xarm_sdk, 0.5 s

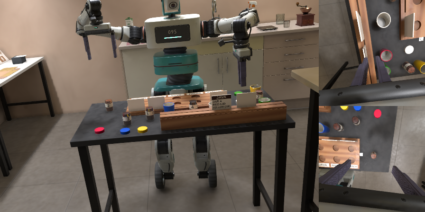R 401 -360 320, 0 0 -100, 0 -100 0, 128. L 584 332 183, -2 3 -100, -100 -10 1, 24. Base. Camera 1987 126 642, -92 -12 -36, -9 99 -10
right.set_servo_cartesian([400.6, -359.8, 319.6, -180.0, -0.1, 0.0])
right.set_gripper_position(850)
left.set_servo_cartesian([583.7, 331.8, 182.7, 179.2, 2.0, -84.6])
left.set_gripper_position(158)
base.move(0.0, 0.0, 0.0)

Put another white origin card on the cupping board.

right.set_servo_cartesian([400.5, -359.7, 319.6, -180.0, 0.0, 0.0])
left.set_servo_cartesian([607.9, 345.4, 165.2, 180.0, 0.3, -85.0])
base.move(-0.1, 0.0, 0.0)
